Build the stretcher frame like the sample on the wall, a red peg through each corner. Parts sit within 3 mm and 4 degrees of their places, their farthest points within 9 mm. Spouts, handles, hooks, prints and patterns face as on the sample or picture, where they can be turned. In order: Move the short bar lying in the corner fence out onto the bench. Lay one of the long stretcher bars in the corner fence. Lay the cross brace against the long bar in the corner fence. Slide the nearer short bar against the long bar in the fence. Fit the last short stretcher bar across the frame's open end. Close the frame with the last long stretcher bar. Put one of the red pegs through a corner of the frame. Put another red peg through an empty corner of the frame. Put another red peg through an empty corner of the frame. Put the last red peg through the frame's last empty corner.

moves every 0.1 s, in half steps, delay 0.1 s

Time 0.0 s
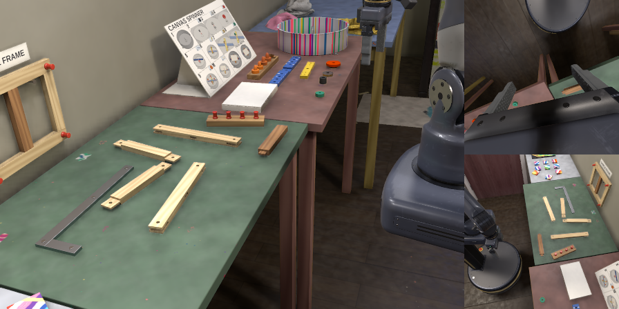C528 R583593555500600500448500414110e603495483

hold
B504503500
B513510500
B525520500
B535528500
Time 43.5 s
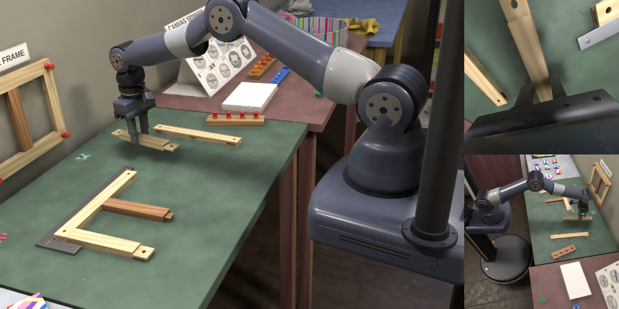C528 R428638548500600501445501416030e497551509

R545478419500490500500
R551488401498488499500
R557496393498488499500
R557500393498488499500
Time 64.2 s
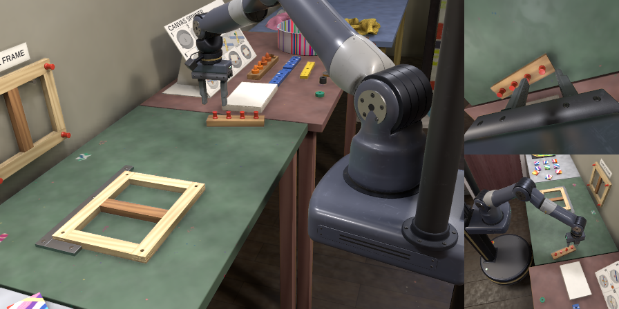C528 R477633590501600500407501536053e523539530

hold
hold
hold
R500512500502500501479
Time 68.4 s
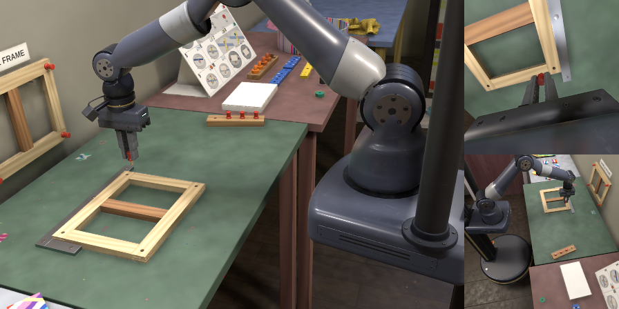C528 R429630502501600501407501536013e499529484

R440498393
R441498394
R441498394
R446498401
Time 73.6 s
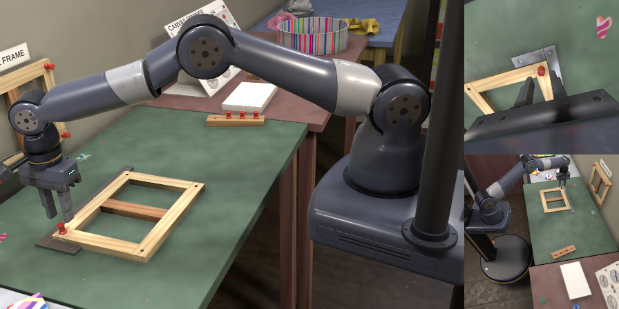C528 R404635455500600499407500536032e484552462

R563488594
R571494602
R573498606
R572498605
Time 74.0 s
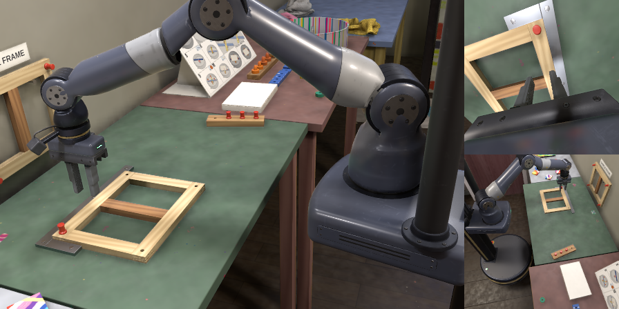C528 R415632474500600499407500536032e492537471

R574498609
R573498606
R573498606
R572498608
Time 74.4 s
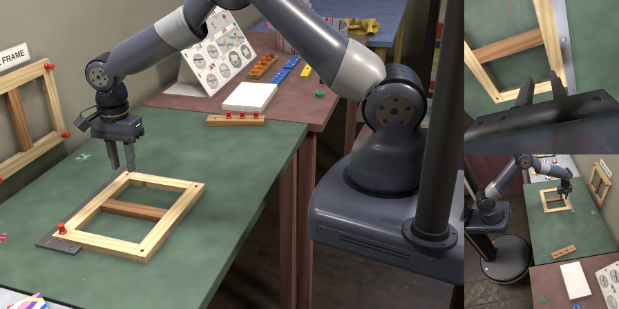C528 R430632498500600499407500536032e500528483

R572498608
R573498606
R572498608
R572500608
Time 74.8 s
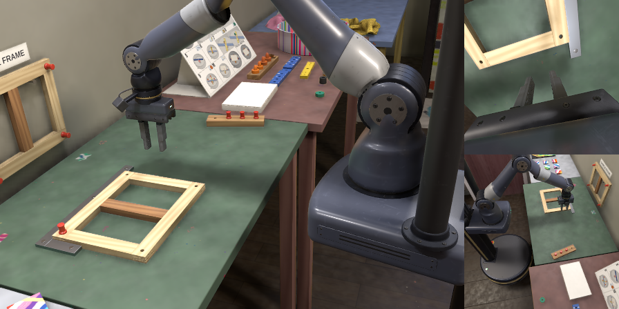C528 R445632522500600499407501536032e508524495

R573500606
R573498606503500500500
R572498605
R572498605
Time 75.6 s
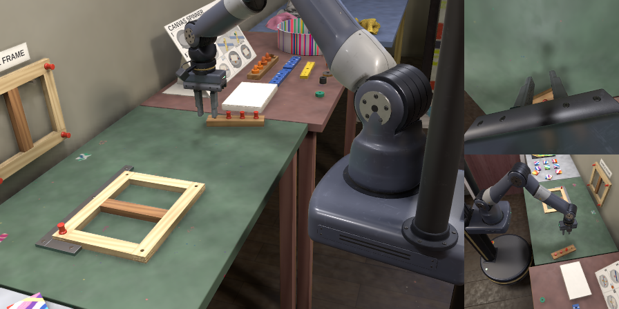C528 R475632570500600500407500536032e523527518

R549508571
R540514554
R525522536
R515534521
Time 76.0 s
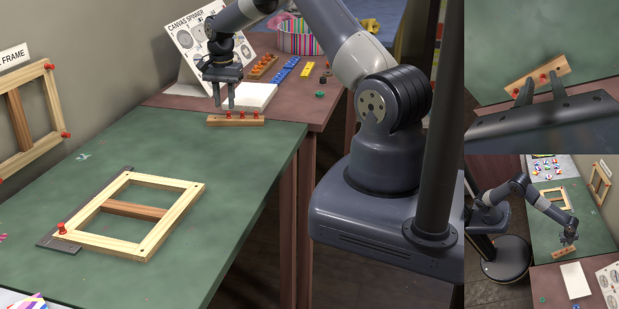C528 R486634586500600499407500536032e528532527

R506538509
R503534502
R501522498
R501508498
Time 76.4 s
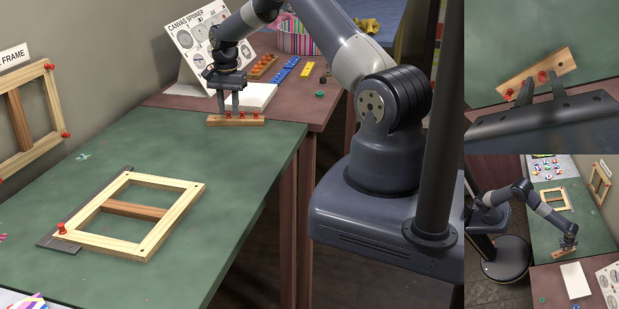C528 R488642589500600500407501536032e527537531

hold
hold
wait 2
R501500496
hold
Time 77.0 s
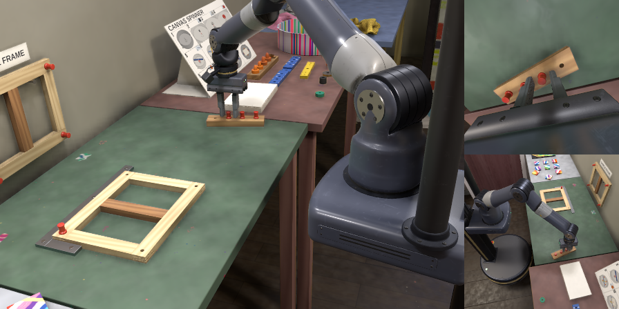C528 R488643589500600500407500536032e527537531

R500498497
hold
hold
R501498498500500500468
hold
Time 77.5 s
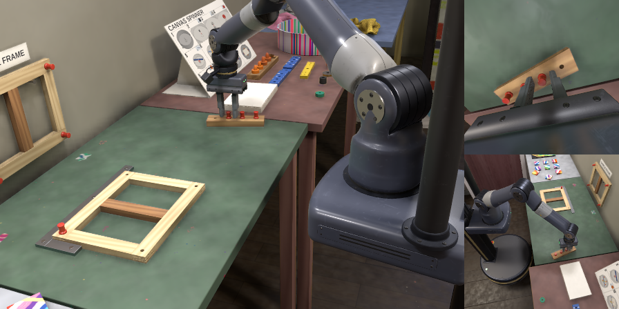C528 R487643589500600500407500536032e527537531

hold
hold
hold
hold
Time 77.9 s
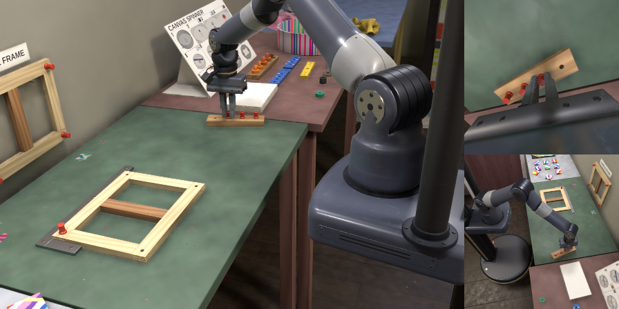C528 R487643589500600500407501536013e527537531

R501496498
R501484498
R501472498
R503464500
R502462497
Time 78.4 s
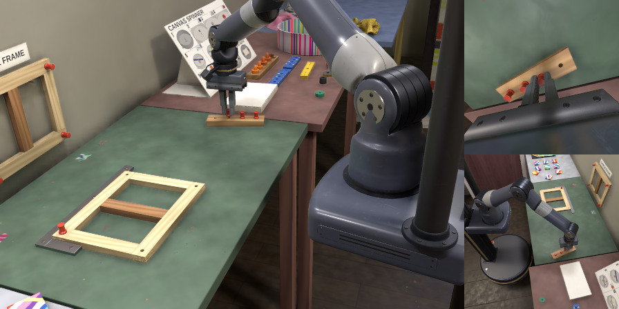C528 R487640589500600500407500536013e527536530

R497462483
R490462463
R481472431
R472486403
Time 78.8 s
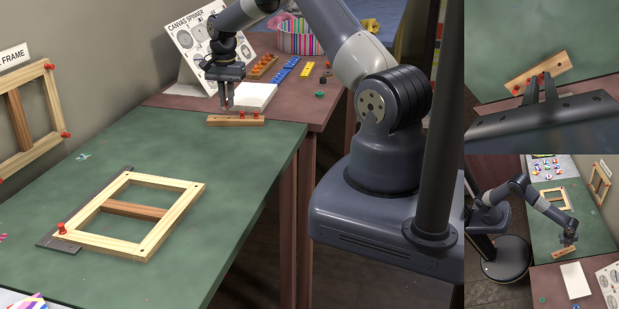C528 R486632585500600500407500536013e528530526

R468496385
R467498379
R469498377
R467498379
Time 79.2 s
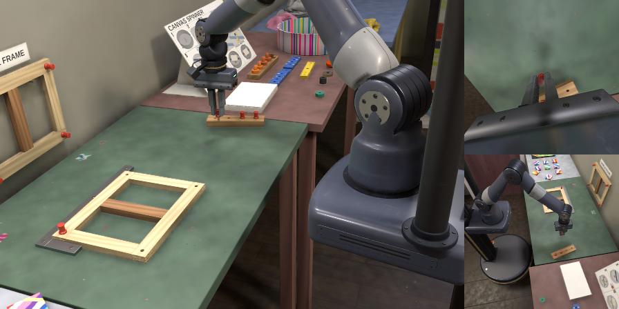C528 R480631561501600500407500536013e526520513

R466498381
R466498378
R467498379
R466498378
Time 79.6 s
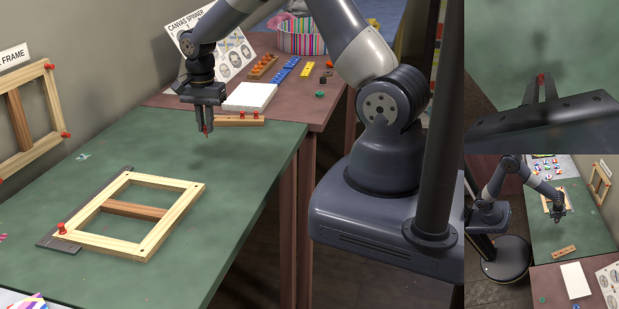C528 R473631535501600500407500536013e523514500

R466498378
R467500379
R466498381
R466498378
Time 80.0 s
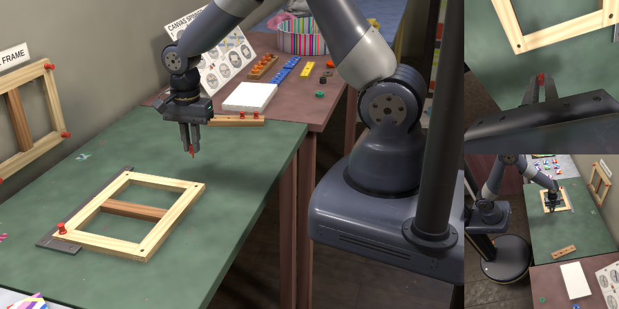C528 R466631508501600501407500536013e520511486

R466498378
R466500378
R466500378
R466498381
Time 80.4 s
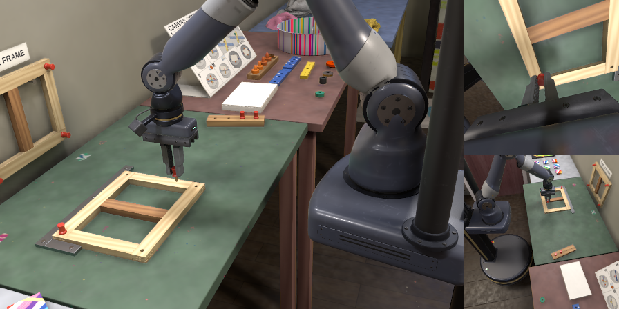C528 R459631481501600501407500536013e516511473

R466498381
R469500387
R472500397
R475500412
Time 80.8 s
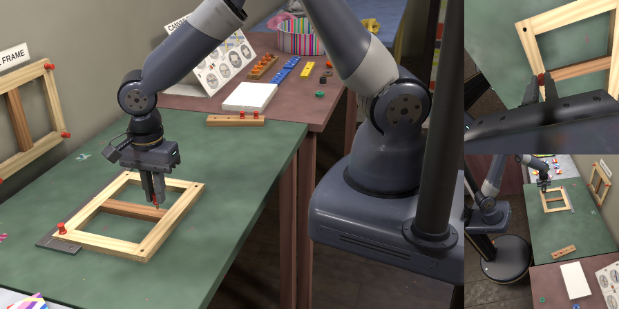C528 R452631455501600501407500536013e512514461

R483502435
R487506453
R493514470
R497522480
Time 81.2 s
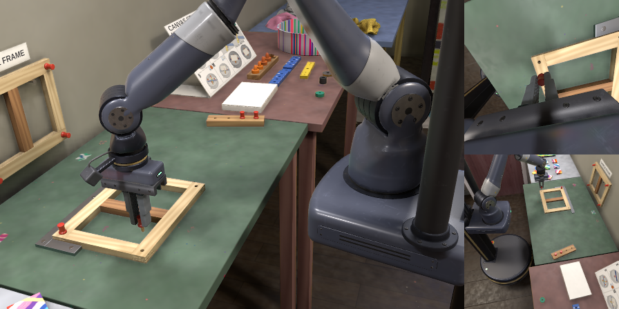C528 R448632439501600500407500536013e509517453

R499526492
R500524497
R502514501
hold
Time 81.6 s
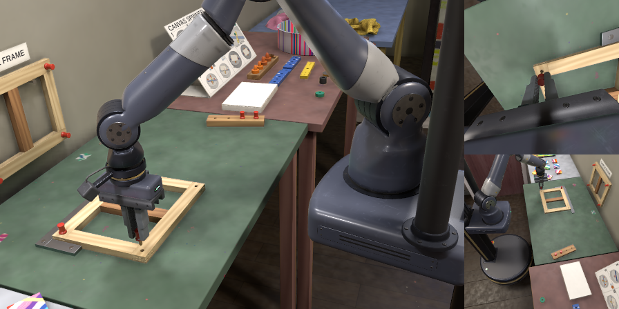C528 R447637436501600500407500536013e506521451

hold
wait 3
R502498504
hold
hold
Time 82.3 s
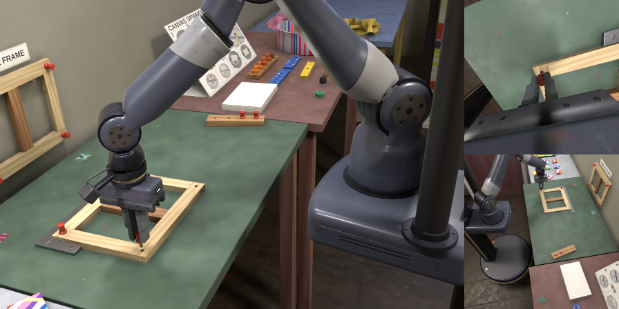C528 R447638437500600500407500536013e506521451

hold
R503506500
R503514500497502500500
R502518501
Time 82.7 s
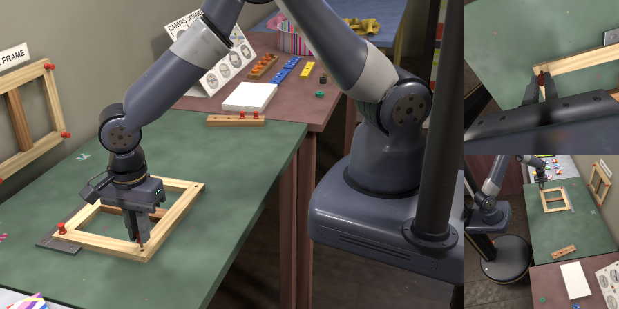C528 R447639437501600500407501536013e506521451

R502520501500500500500
R502524501
R504528501
R506530502
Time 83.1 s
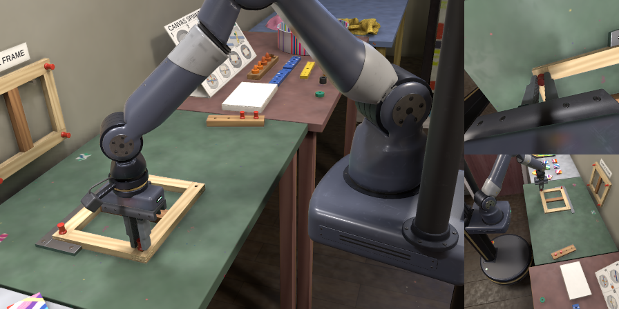C528 R447643436500600499407501536013e504523451

R506528502
R506528502
R506526502
R506520502
R503510502
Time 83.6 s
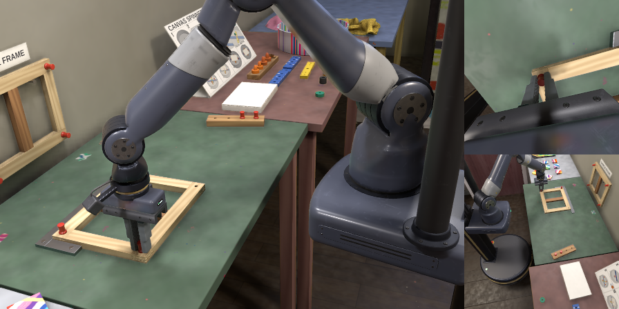C528 R447644436500600499407500536013e503524451

R503504502
R503500502
hold
hold
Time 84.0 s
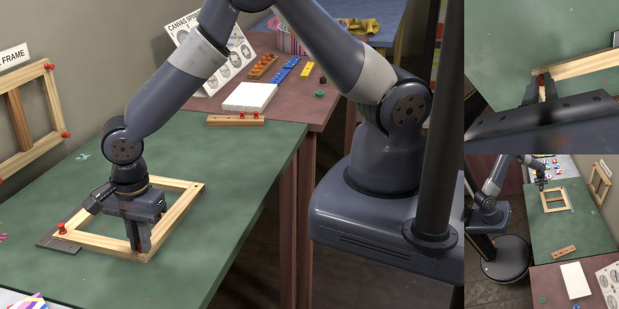C528 R447644436500600499407501536013e503524451

R503500502500500500519
hold
R502498501
hold
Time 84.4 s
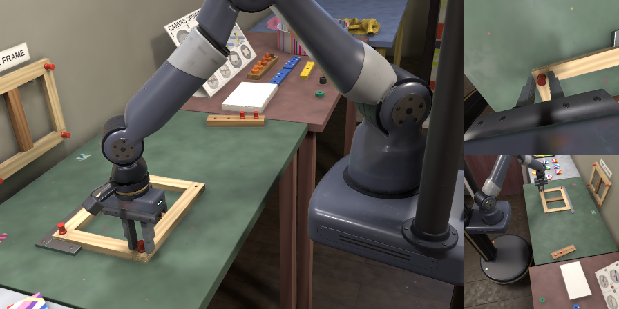C528 R447644437500600499407501536031e503524451

hold
hold
R502488501
R502470501
R504456508
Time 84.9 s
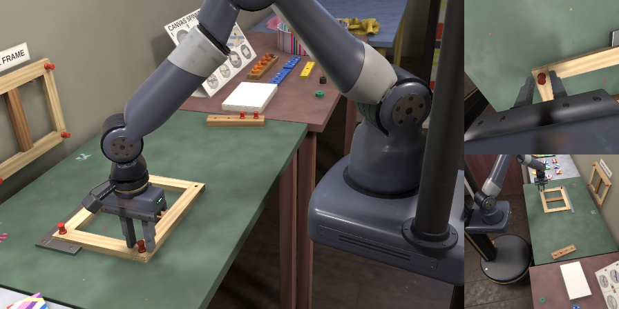C528 R447642437501600499407501536032e504524451

R507448518
R518454543
R530474577
R539490606
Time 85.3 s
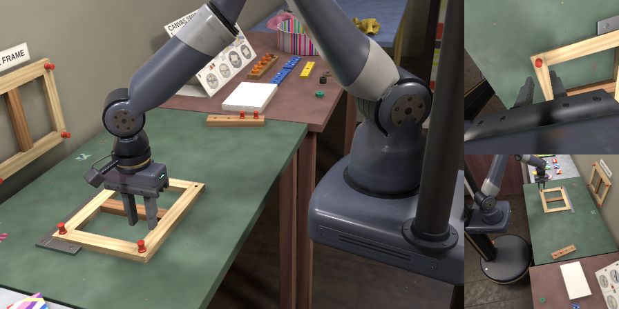C528 R449633443500600499407500536032e509517454

R542498618
R545498620
R545498620
R546500623
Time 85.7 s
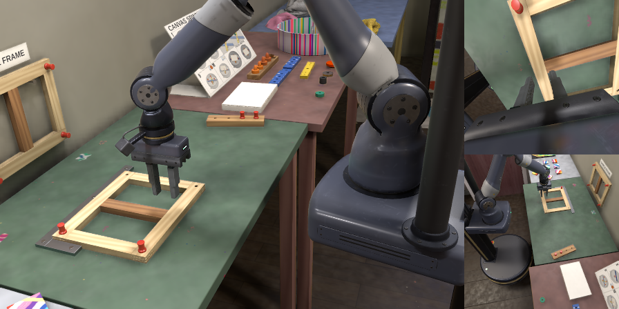C528 R458632469500600499407501536032e515512467

R544500622
R545498620
R545498620
R544498619
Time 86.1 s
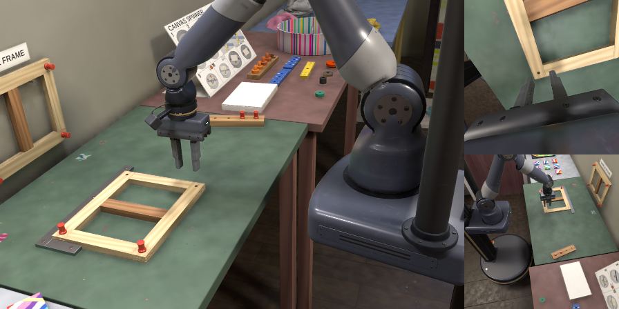C528 R467632496500600499407501536032e519510480

R544500622
R546500623
R546500623
R544498619
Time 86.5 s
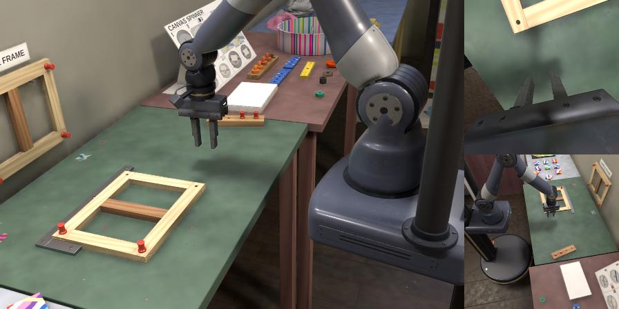C528 R476632523500600498407501536032e524511493

R544500619
R544500619503500500500
R544500622
R544498619
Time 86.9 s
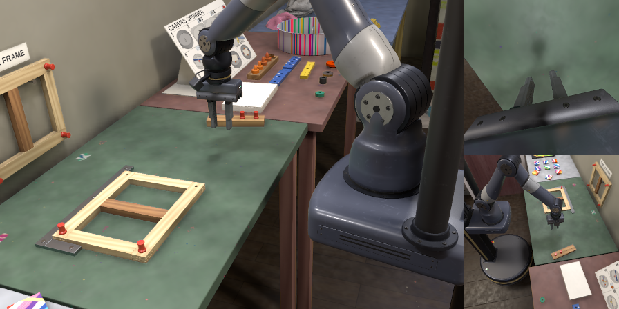C528 R485632549500600499407501536032e528514506

R544500622
R543502614
R538504597
R529508581
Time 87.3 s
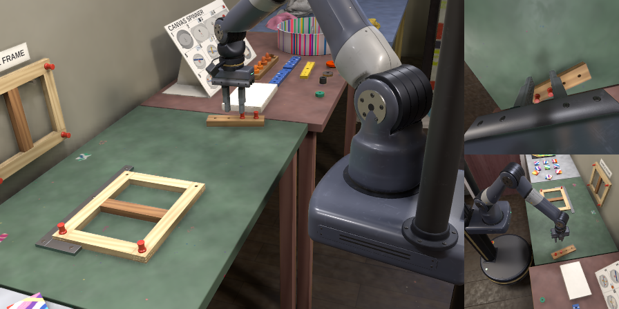C528 R494633575500600499407501536032e532521519

R524514562
R516522542
R509534522
R504538511
